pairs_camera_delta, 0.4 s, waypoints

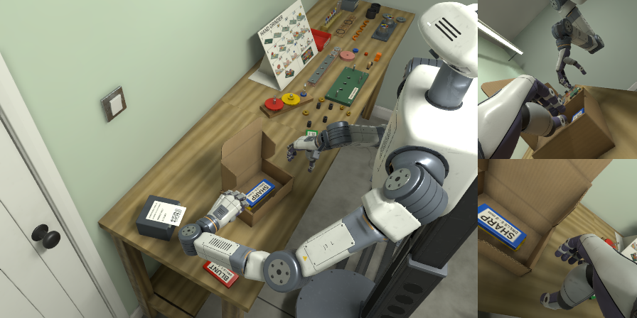R 220 15 1383, -2 68 73, -76 -48 44, 69, tips 15 5 125, 21 89 125, 4 89 125, -13 89 122, -28 90 109. L 14 156 1268, 44 -2 90, -52 81 27, 3, tips 15 -38 124, 21 -55 126, 4 -56 125, -12 -56 122, -28 -59 109. Base. Camera 1136, 2 -68 -73

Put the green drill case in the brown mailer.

R: position x=+60 y=-104 z=+114 rotation rx=+0.4 ry=-15.2 rz=-16.1 grip=+1 thumb thumb_x=+0 thumb_y=-1 thumb_z=+0 index index_x=+0 index_y=+1 index_z=+0 middle middle_x=+0 middle_y=+0 middle_z=+0 ring ring_x=+0 ring_y=+1 ring_z=+0 little little_x=+0 little_y=+2 little_z=-1 | L: position x=+0 y=+0 z=+0 rotation rx=-0.1 ry=+0.0 rz=+0.0 grip=+1 thumb thumb_x=+0 thumb_y=+0 thumb_z=+0 index index_x=+0 index_y=+0 index_z=+0 middle middle_x=+0 middle_y=+0 middle_z=+0 ring ring_x=+0 ring_y=+0 ring_z=+0 little little_x=+0 little_y=+0 little_z=+0 | base forward=+0 left=+0 turn_left=+0.0
